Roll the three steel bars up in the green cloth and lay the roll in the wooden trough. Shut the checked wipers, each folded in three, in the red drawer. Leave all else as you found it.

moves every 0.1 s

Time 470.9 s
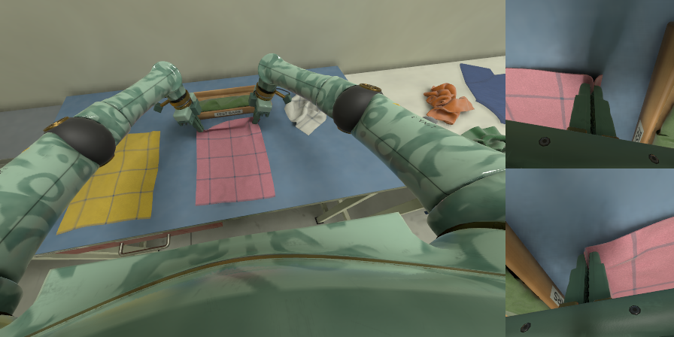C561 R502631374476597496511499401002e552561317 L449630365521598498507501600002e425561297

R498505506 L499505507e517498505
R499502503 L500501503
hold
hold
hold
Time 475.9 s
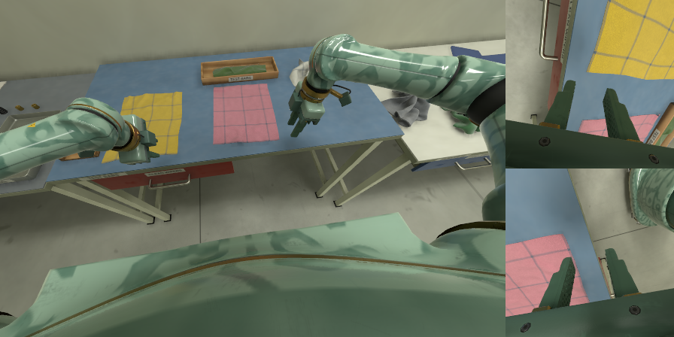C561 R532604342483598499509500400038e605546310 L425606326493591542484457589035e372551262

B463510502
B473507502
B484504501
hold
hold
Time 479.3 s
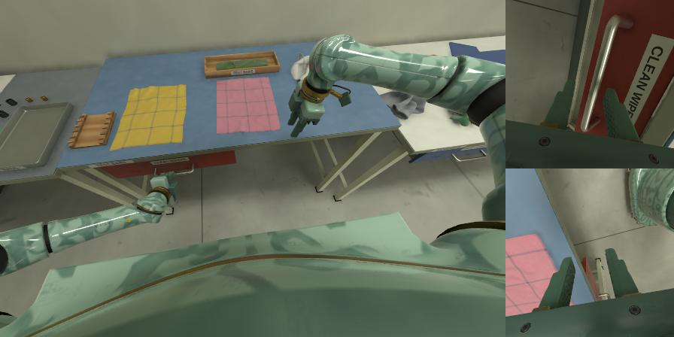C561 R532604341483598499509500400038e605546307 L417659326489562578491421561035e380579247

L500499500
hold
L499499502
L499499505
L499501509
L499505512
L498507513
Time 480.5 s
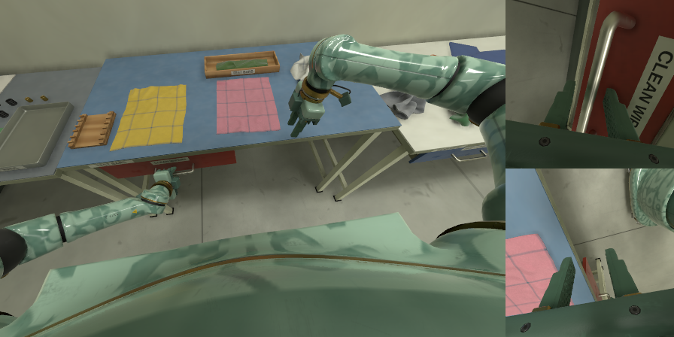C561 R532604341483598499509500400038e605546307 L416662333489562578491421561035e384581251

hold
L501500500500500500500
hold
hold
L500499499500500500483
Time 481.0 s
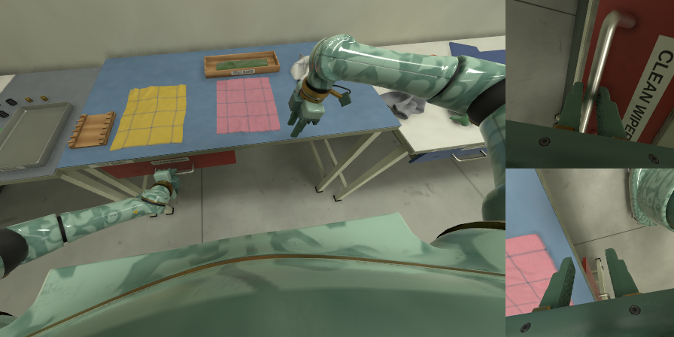C561 R532604341483598499509500400038e605546307 L416662334489561578491421561017e384581251

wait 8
L500499498
hold
hold
L500499496
L501499494
L501499491
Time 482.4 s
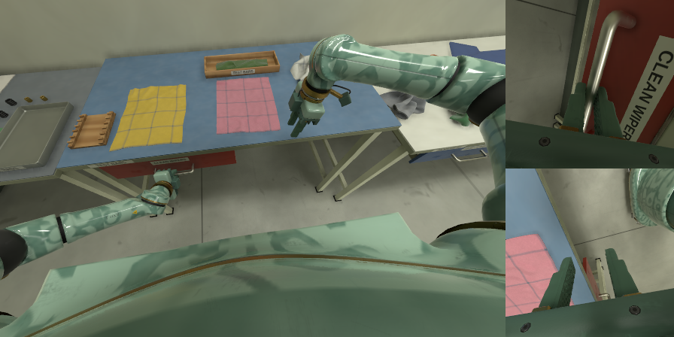C561 R532604341483598499509500400038e605546306 L416662333489561578490421561012e384581250

L502499487
L502499484
L503499482e495498494
L503499480e495497494
L503499479
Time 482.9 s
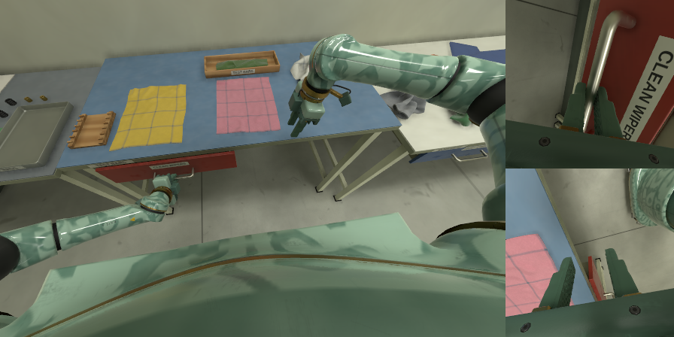C561 R532604341483598499509500400038e605546306 L417662327489561578490421560012e382581248

L503499476
L504499472
L504499468
L504499466
L505499464
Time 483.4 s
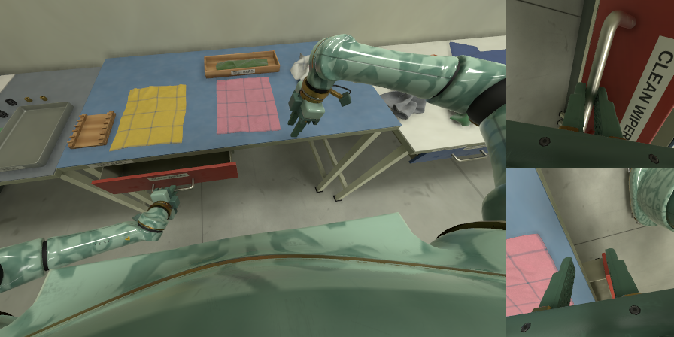C561 R532604341483598499509500400038e605546306 L419662313489561578490421560012e380581240

L505499464
L504499464e495497486
L504499465e495497488
L504499467
L503499469
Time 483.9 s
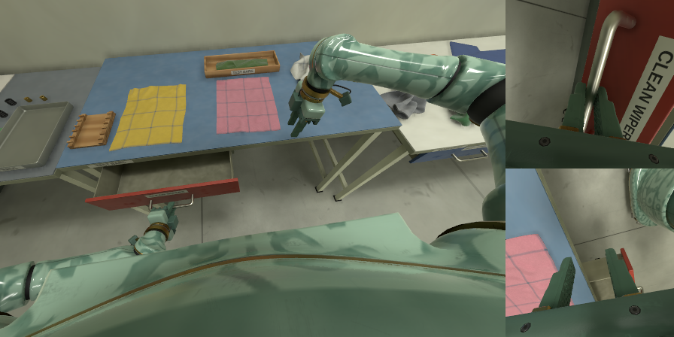C561 R532604341483598499509500400038e605546306 L421662296489561578490421560012e378580232

L503499473
L502499477
L501499482
L501499487
L500499491
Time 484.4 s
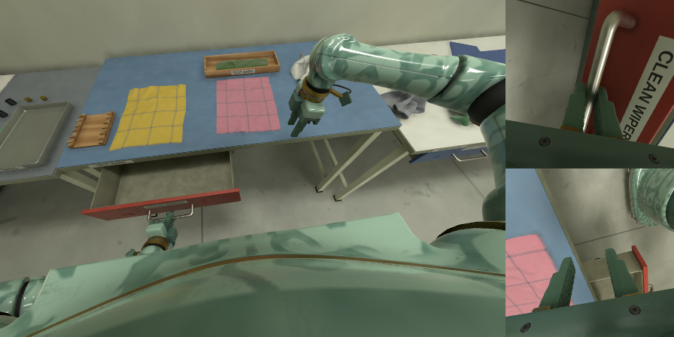C561 R532604341483598499509500400038e605546306 L423662287489561578490421560012e378581227

hold
hold
hold
L501499487
L502499479
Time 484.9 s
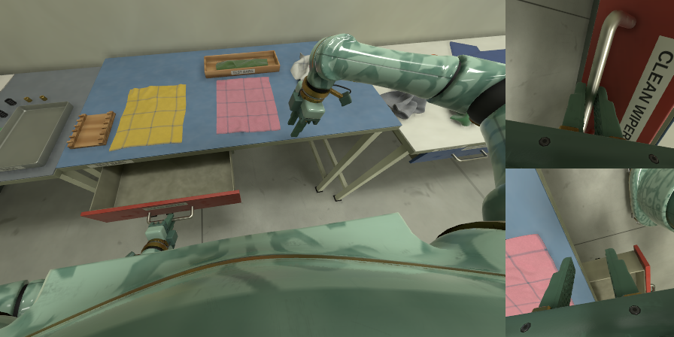C561 R532604341483598498509500400038e605546306 L423662285489561578490421560012e378580226

L501499482
L500499490
hold
hold
L500499487
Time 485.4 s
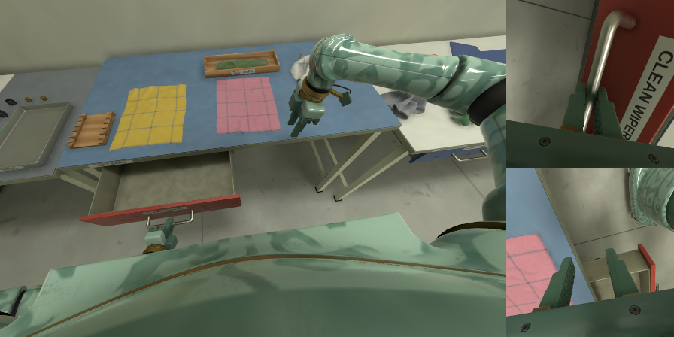C561 R532604341483598499509500400038e605546306 L424662282489561578490421560012e378580225

L501499480
L501499482
hold
hold
hold
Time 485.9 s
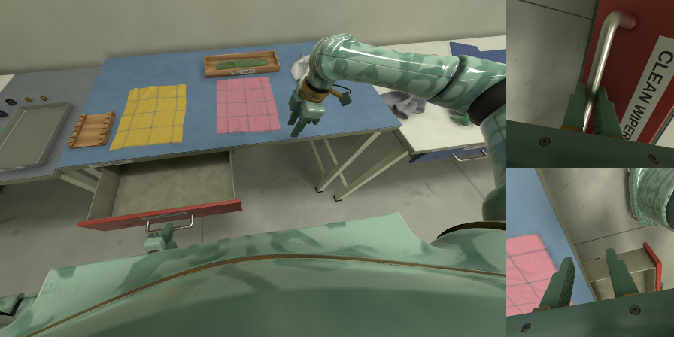C561 R532604341483598499509500400038e605546306 L424662278489561578490421560012e378581223

L500499487
L501499480
L501499482
Le499498501
hold
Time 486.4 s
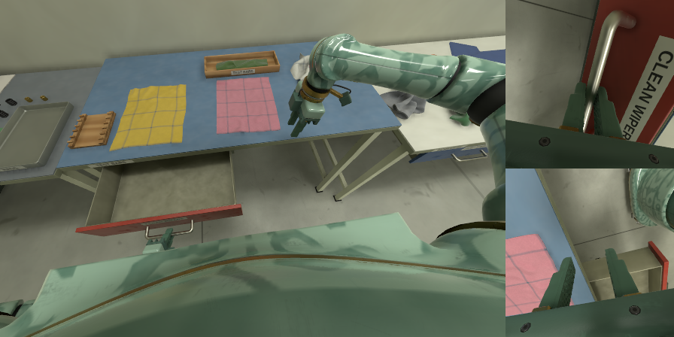C561 R532604341483598499509500400038e605546307 L425662273489561578490421560012e378581221

hold
L500499488
L501498480
L501498482
hold
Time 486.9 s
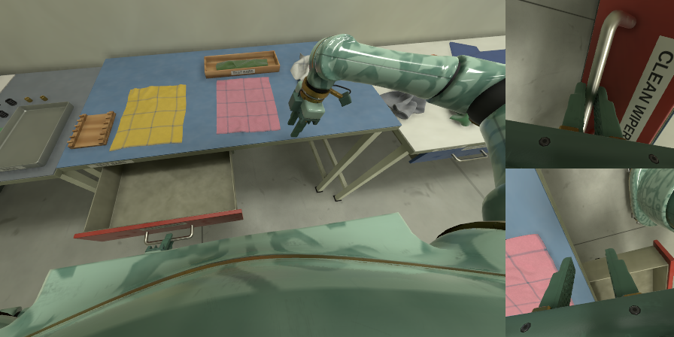C561 R532604341483598499509500400038e605546307 L426662269489561578490421560012e378581220

hold
hold
L500498487
L501498480
L501498482
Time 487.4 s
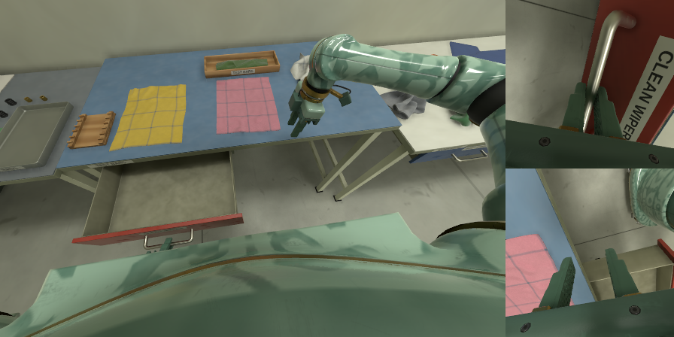C561 R532604341483598499509500400038e605546306 L426662264489561578490421560012e378581218

hold
hold
hold
L499498496499500501510
hold
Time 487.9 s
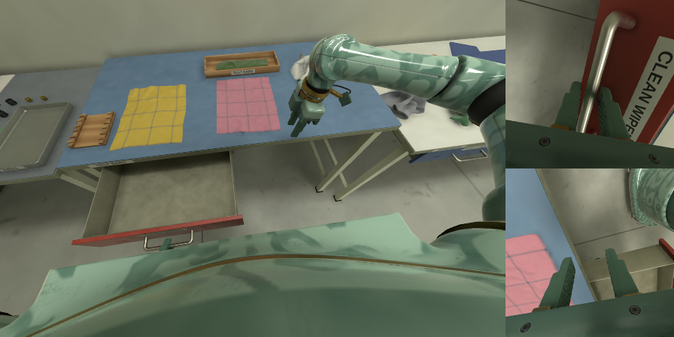C561 R532604341483598499509500400038e605546307 L426662263489562578491421561022e378581218

L499499497
hold
L500499499500500500510
L500498497
L501495490
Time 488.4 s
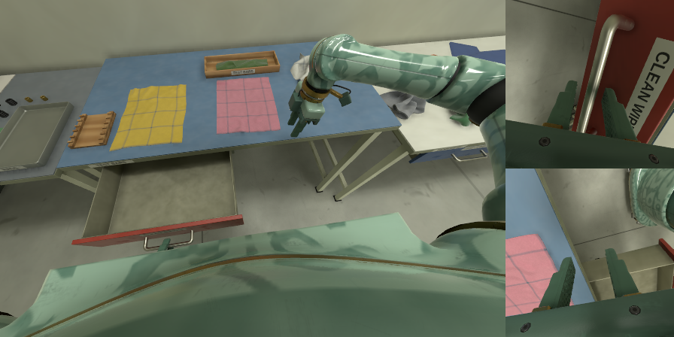C561 R532604341483598499509500400038e605546307 L426662262489562578491421561032e378580217

L503489482
L503483481501500500500
L502479488
L501472496503500501500
L502463501507500501500e493489498
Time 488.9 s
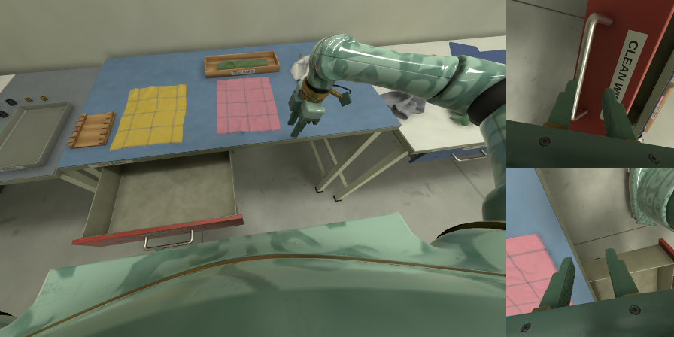C561 R532604341483598499509500400038e605546307 L427650256488559580492419558032e375576213

L502460504509500501500
L502462506509500501500
L501468512507500501500
L500476521504500501500
L499483533
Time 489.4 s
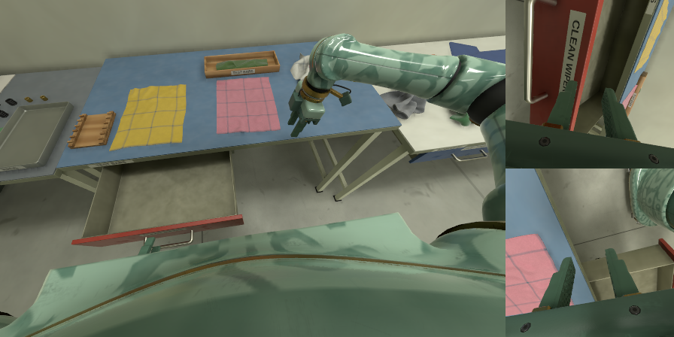C561 R532604341483598499509500400038e605546307 L428633261488550586493413549032e372570213

L498487542502500500500
L499489546500500499500
L502492546496500498500e497499522
L506494546491501497503
L509496546486502496500
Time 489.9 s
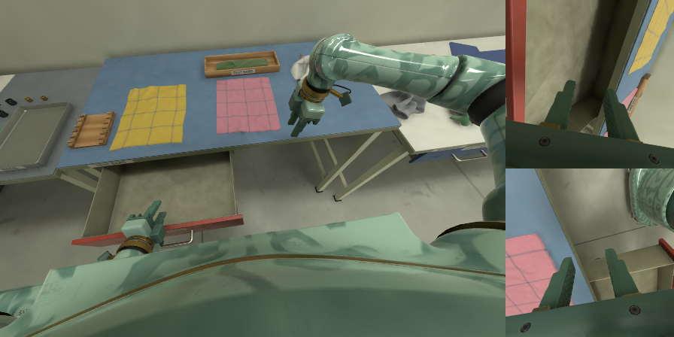C561 R532604341483598499509500400038e605546307 L429628289490558581490418557035e371569223

L512496545484502495500
L514494543484502495500
R500501501 L516492541483502495500e506502540
R499502504 L518490539483502494500e509499545
R498504508 L521489538482503494503
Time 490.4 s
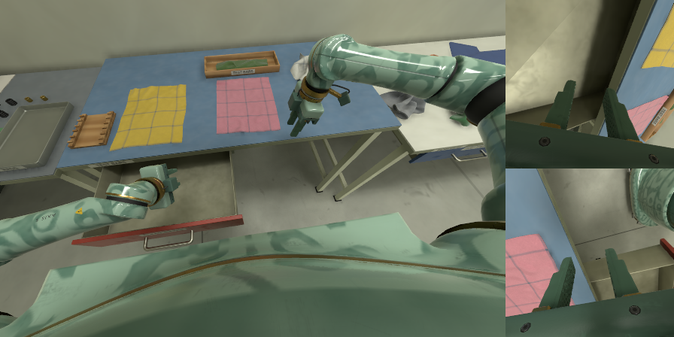C561 R532605342483598499509500400038e604546307 L437624310498578562486438577035e374570244

R497507512500500499500 L524488537482503494500
R496509517 L524489536483502494500
R495511521 L523492535484502494500
R494513524501500499500 L522495536486503494500
R493514526501500498500 L522499539487503495500
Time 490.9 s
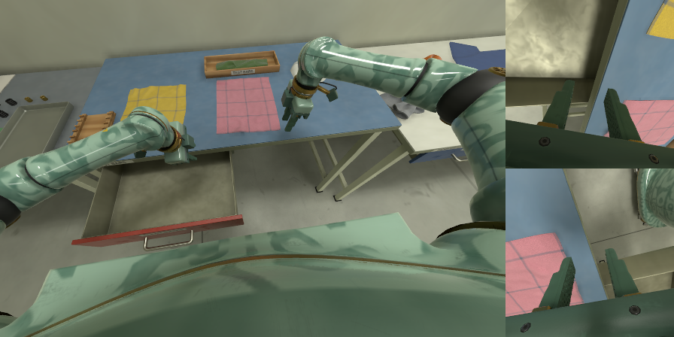C561 R529611354485599498509500400038e597549311 L450619333511594533486469594038e385569269

R493514526 L521501541488502495500
R493514527501499499500 L521502544489502496500
R493514526 L521503545489502496500
R494513525501500499500 L520504544490502496500
R495511522 L518503540491502496500
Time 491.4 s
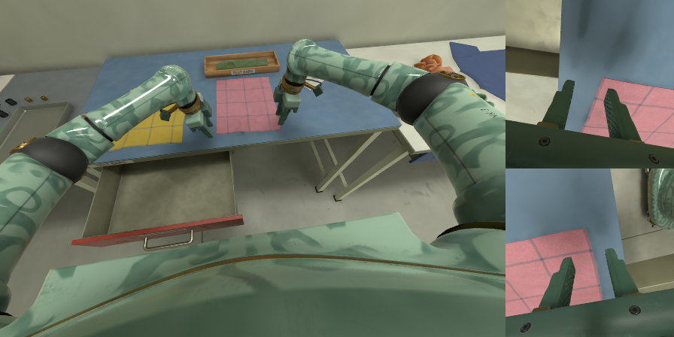C561 R525619368487599498510500400038e583554316 L462621358521597511489491599038e409566289

R495509519501500499500 L515503535493502497500
R496507514501500499500 L512503527495501498500
R497505509501500499500 L508502518496500499500
R499502505 L503501510
R500500502
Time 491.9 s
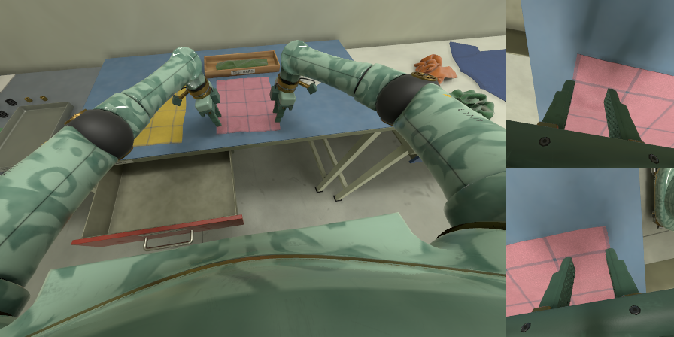C561 R523622373488599499510500400038e574555317 L468621369525597502490500600038e433559299

hold
L499501499
hold
hold
hold
L499500500
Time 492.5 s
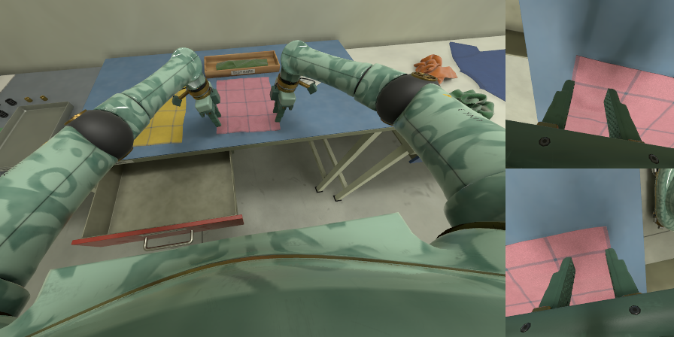C561 R524622374488599499510500400038e574555317 L467622369524597503490500600038e433559299

hold
hold
hold
R500505499 L501505499
R500512499 L501511500
R499516500 L501516500
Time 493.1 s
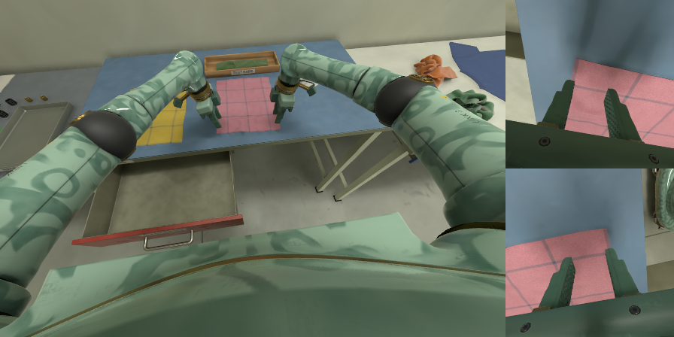C561 R524625374488599499510500400038e573557317 L467624369524597503490500600038e435560299

R499517500 L501517500
R500516499 L502515500
R500512499 L501512500
R500508499 L500508500
R500505499 L500505500
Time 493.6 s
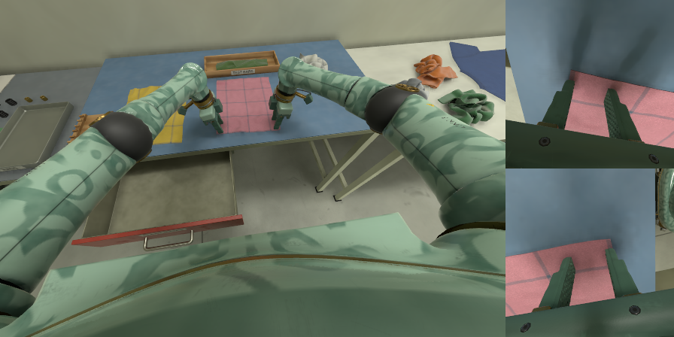C561 R523633373488599499510500400038e571561316 L468632369524597502490500599038e442560299

R500503500 L500503500
R500502500
hold
L500502500
hold
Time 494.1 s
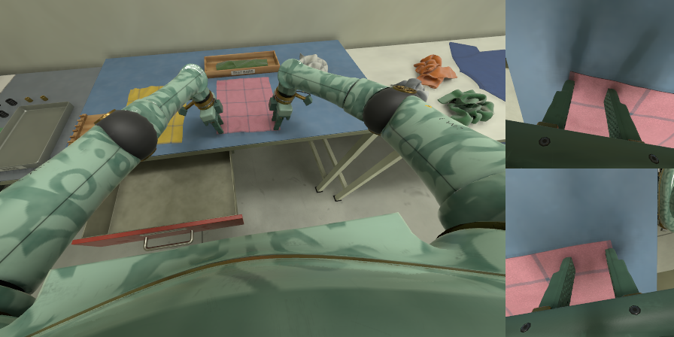C561 R523634374488599499510500400038e570561316 L468633370524597503490500600038e444560299

hold
R500500500500500500495 L500502499500500500495
hold
hold
R500500500500500500497
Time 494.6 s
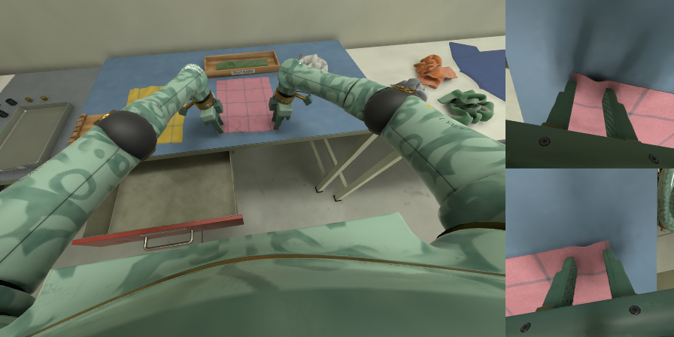C561 R523634374488599499510500400033e570561316 L468633369524597503490500600033e444560299

hold
hold
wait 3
R500501500500500500503
hold
hold
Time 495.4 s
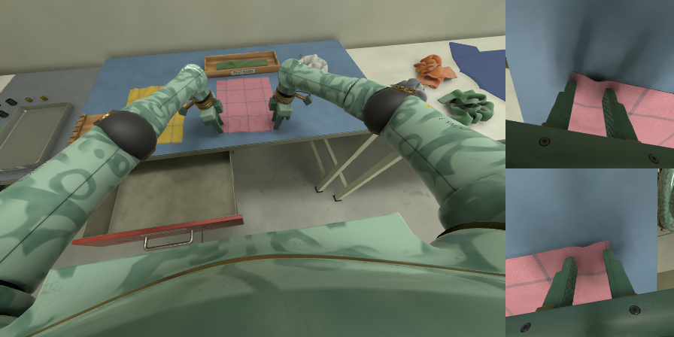C561 R523634374488599499510500400033e570561316 L468633369524597503490500600033e443560299

R500500500500500500497
hold
hold
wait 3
R500500500500500500503
hold
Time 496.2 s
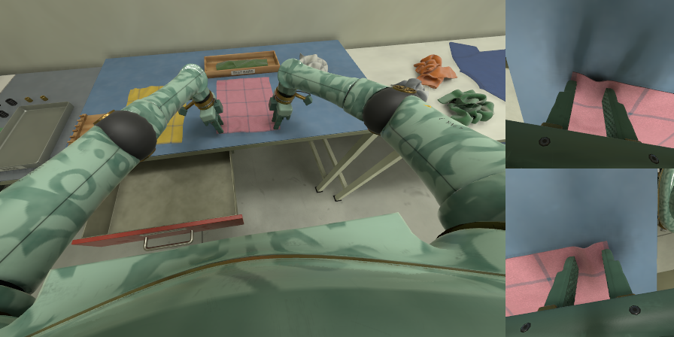C561 R523634374488599499510500400033e570561316 L468633369524597503490500600033e443560299

hold
R500501500500500500497
hold
hold
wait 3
R500500500500500500503
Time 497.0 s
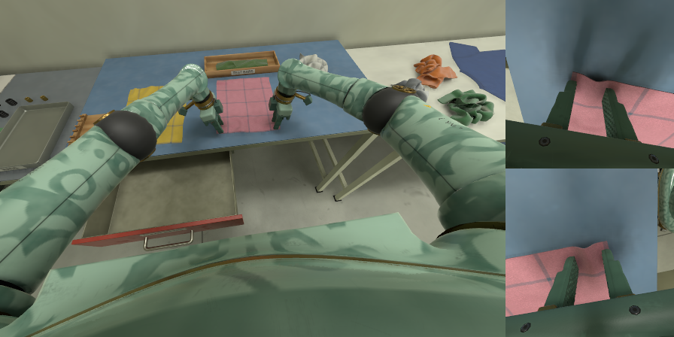C561 R523634374488599499510500400030e570561316 L468633369524597503490500600033e443560299

hold
hold
R500500500500500500497
hold
hold
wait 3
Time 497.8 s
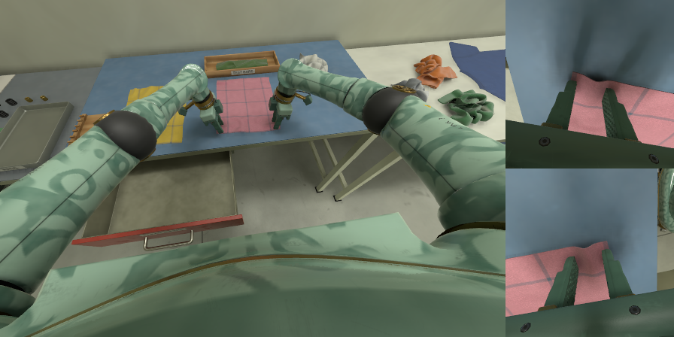C561 R523634374488599499510500400030e570561316 L468633369524597503490500600033e443560299

R500501500501500500503
hold
R500500500500500500500
hold
hold
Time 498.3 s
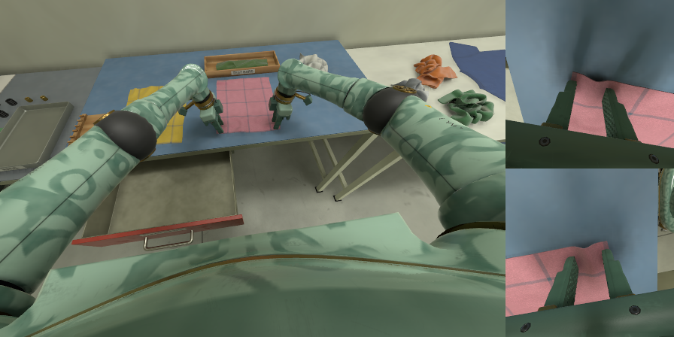C561 R523634374488599499510500400030e570561316 L468633369524597503490500600033e443560299

hold
R500501500500500500497
hold
hold
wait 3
R500500499500500500503
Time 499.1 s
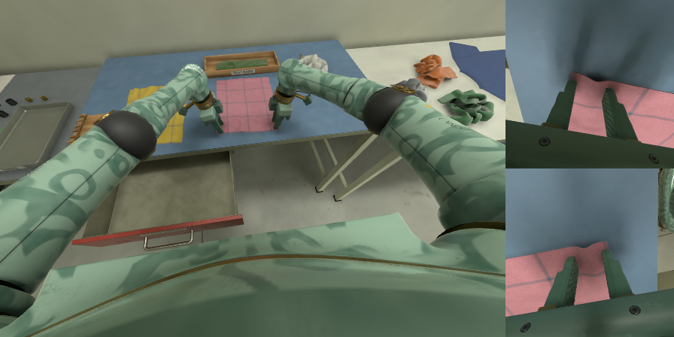C561 R523634374488599499510500400030e570561316 L468633369524597503490500600033e443560299

hold
hold
R500500500500500500494 L500502500500500500495
L500502499
hold
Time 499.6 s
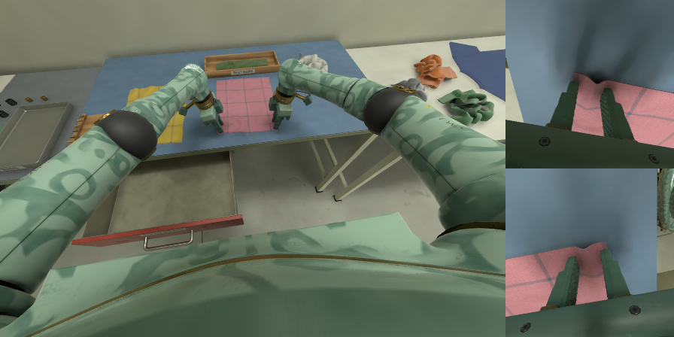C561 R523634374488599499510500400027e570561316 L468633369524597503490500600028e444560299

L500502499500500500497
hold
L500502499
R500501501500500500495 L500502499500500500497
hold
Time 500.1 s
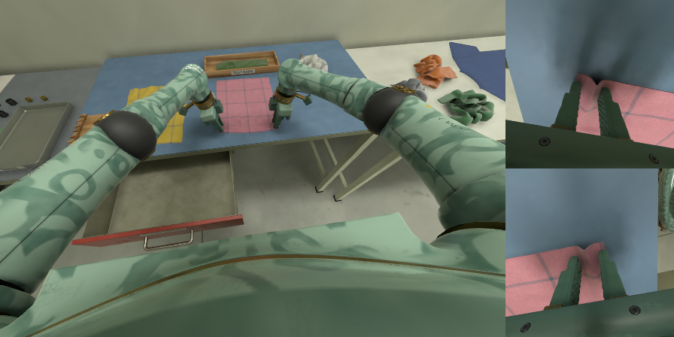C561 R523634374488599499510500400022e570561316 L468633369524597503490499600022e443560299

R500500500500500500497
hold
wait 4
R500500500500500500503
hold
hold
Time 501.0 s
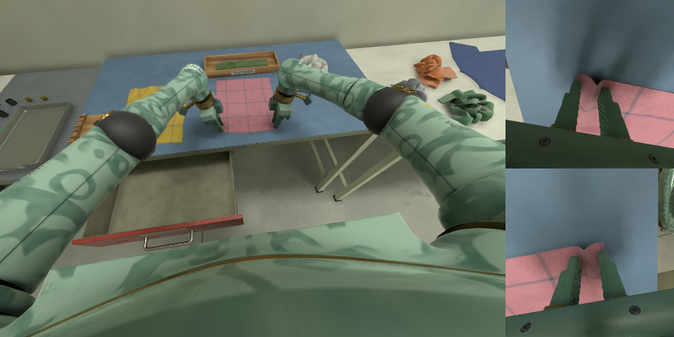C561 R523634374488599499510500400022e570561316 L468633369524597503490499600022e443560299

R500500500500500500497
hold
hold
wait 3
R500500500500500500503
hold
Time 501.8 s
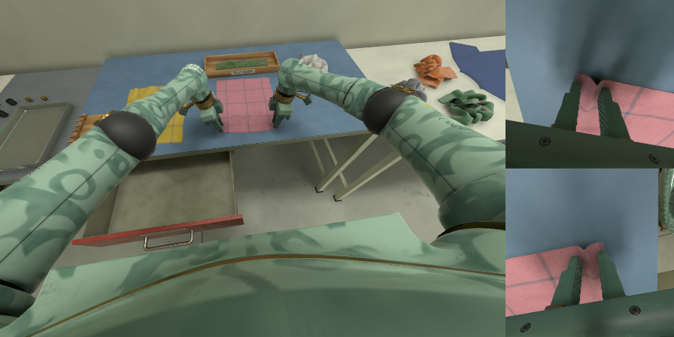C561 R524634374488599499510500400022e570561316 L468633369524597503490499600022e443560299

hold
R500500500500500500497
hold
hold
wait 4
R500500500500500500503
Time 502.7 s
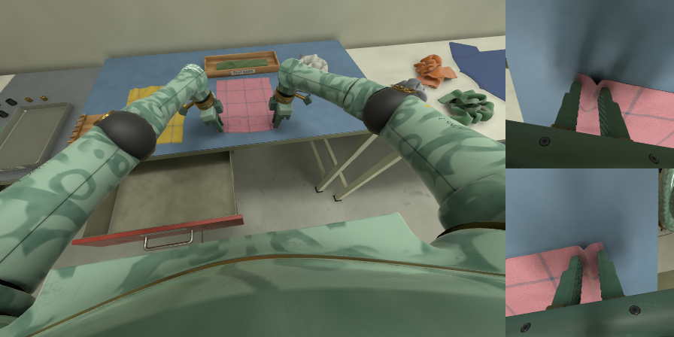C561 R523634374488599499510500400019e570561316 L468633369524597503490499600022e443560299

hold
hold
R500500500500500500497
hold
hold
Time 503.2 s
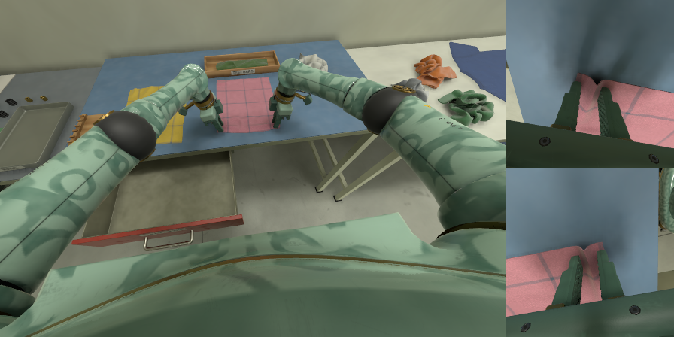C561 R524634374488599499510500400019e569561316 L468633369524597503490499600022e443560299

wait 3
R500500499500500500503
hold
R500501500
R500500500500500500497
R500500500
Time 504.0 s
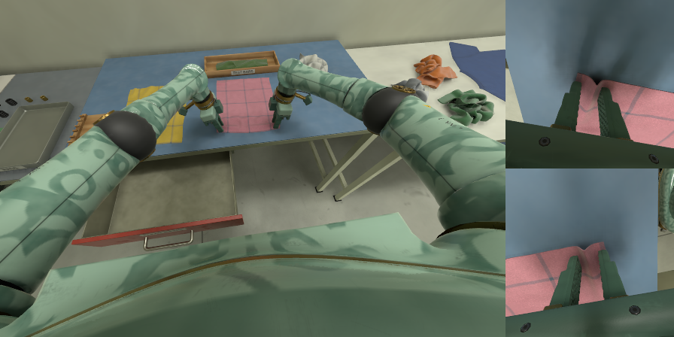C561 R523634374488599499510500400019e570561316 L468633369524597503490499600022e443560299

hold
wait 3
R500500500500500500503
hold
hold
R500500500500500500497
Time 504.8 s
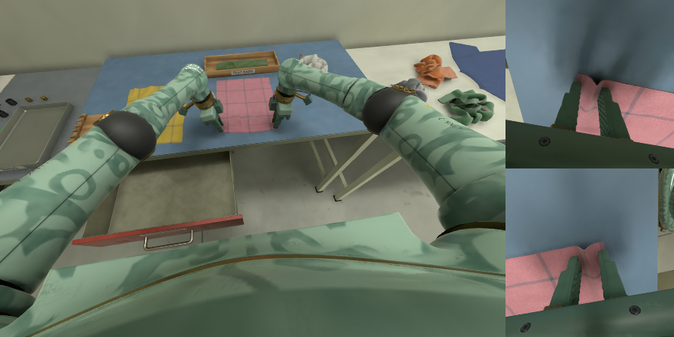C561 R524634374488599499510500400022e570561316 L468633369524597503490499600022e443560299

hold
R499500500500500500497 L500502499500500500495
hold
hold
L500502499499500500497
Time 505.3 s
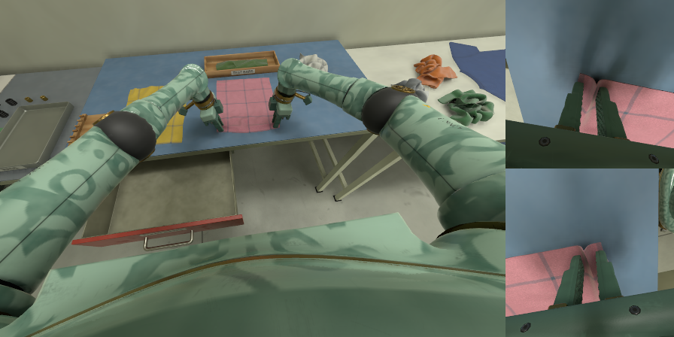C561 R523634374488599499510500400017e569561316 L468633369524597503491499600017e443560299

hold
hold
hold
hold
hold
L500502499500500500503
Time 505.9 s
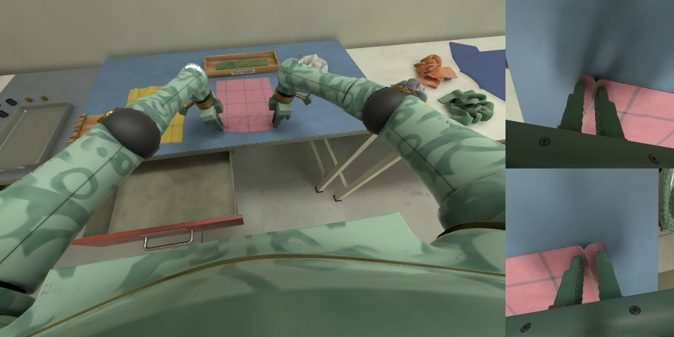C561 R523634374488599499510500400017e569561316 L468633369524597502491500600014e446559299

hold
hold
L500502498500500500497
hold
L499502499
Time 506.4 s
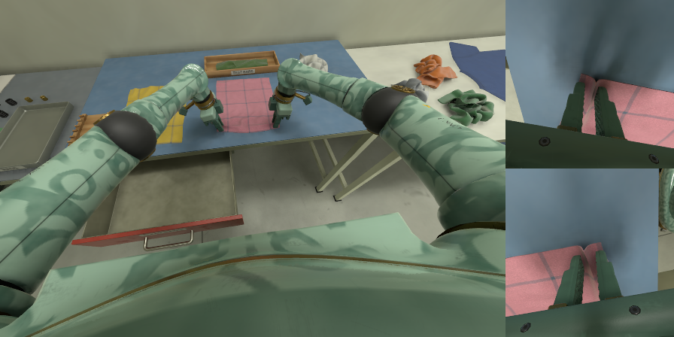C561 R523634374488599499510500400017e569561316 L468633369524597503491500600014e444560299

hold
hold
hold
L499502499500499500503
hold
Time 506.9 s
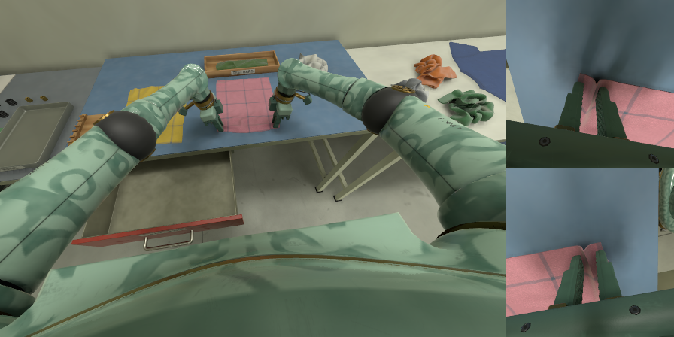C561 R523634374488599499510500400017e569561316 L468633369524597503490500600017e443560299

hold
L500502499500500500497
hold
hold
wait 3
L499502499499500500503
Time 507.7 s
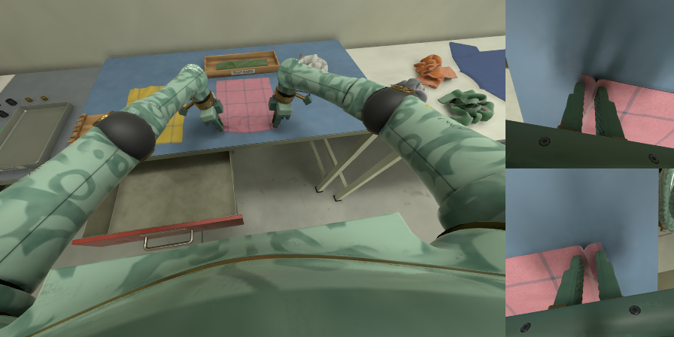C561 R523634374488599499510500400017e569561316 L468633369524597503490499600014e443560299

hold
L500502499500500500500
L500502499500500500497
hold
L500502499500500500500
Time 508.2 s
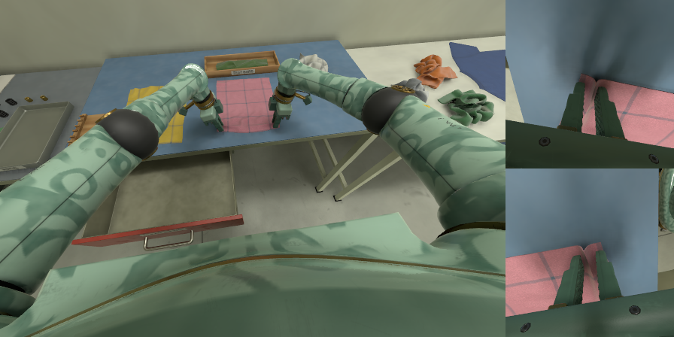C561 R523634374488599499510500400017e569561316 L468633369524597502490500600014e445559299

hold
hold
hold
L500502499500500500503
hold
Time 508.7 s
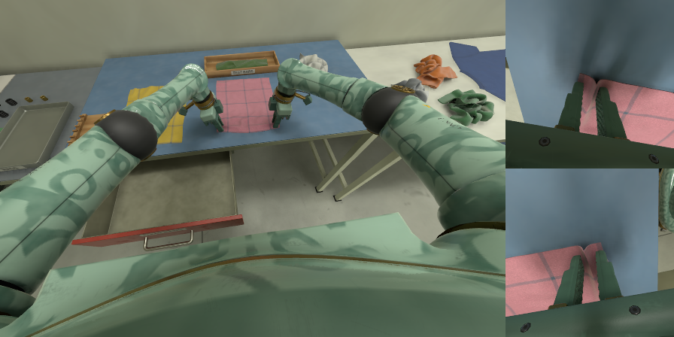C561 R523634374488599499510500400017e569561316 L468633369524597503491500600017e444560299

hold
L499502499500500500497
hold
hold
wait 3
L500502499500499500503
